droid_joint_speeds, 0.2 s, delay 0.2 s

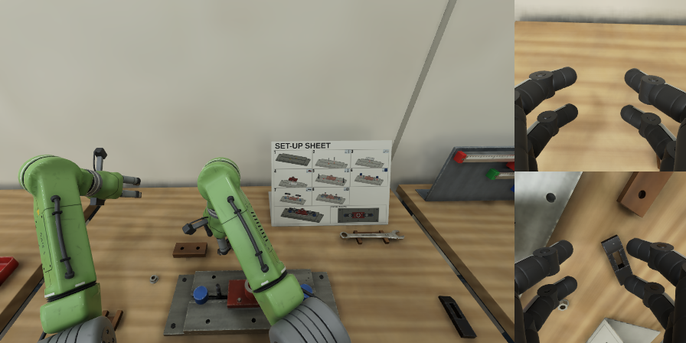R joints -33 13 72 40 56 -144 56, 537 91 120, 21 10 -97, 81 54 23, 44, tips 18 -30 147, 18 30 147, -18 30 147, -18 -30 147. L joints 24 2 80 50 52 -108 107, 651 373 207, 71 -1 -71, 0 -100 0, 39, tips 18 28 146, 18 -28 146, -18 -28 146, -18 28 146. Torso joints 660. Base. Camera 121 0 644, 81 -2 -58, -2 -100 0

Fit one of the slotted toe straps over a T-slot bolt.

[0.11, 0.18, -0.38, 0.10, -0.16, 0.25, -0.75, 0.65, 0.000, 0.000, 0.000, 0.000, 0.000, 0.000, 0.000, 0.000, 0.000, 0.000, 0.000, 0.000, 0.01, -0.01, 0.01, 0.00, 0.01, 0.00, 0.00, 0.69, 0.000, 0.000, 0.000, 0.000, 0.000, 0.000, 0.000, 0.000, 0.000, 0.000, 0.000, 0.000, 0.000, 0.000, 0.000, 0.00]
